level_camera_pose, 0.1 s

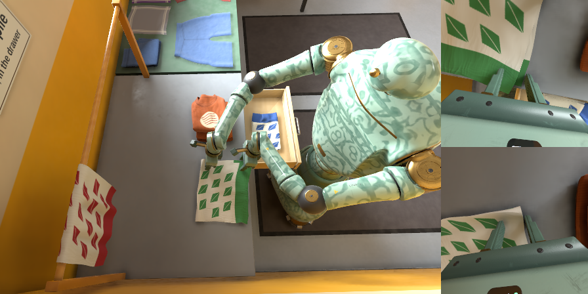R -68 1079 409, -22 97 -7, 2 7 100, 43. L 90 1079 405, -27 96 -7, 1 8 100, 45. Base. Camera 1896, -1 91 41, 100 1 0
R483770352478597493502507600043 L523770351473596493501508600045 B500500500

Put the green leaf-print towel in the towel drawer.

R483771352478597493502507600043 L523771351473596493501508600048
